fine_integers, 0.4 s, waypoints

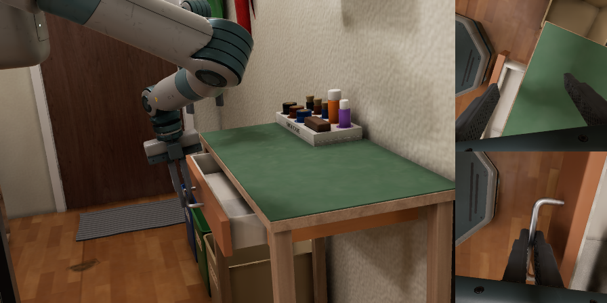R 391 3 706, 12 0 -99, 99 2 12, 10. L 502 269 883, 0 0 -100, 86 51 0, 100. Base. Camera 269 -1246 1176, 18 95 -27, 97 -21 -9
39066,336,70647,21341,21824,1390,983,50153,26932,88284,-15600,-27249,-4,9966,0,0,0

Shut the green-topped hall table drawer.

43090,328,70561,21366,21662,1547,0,50162,26944,88278,-15599,-27246,2,9966,-8,-9,0
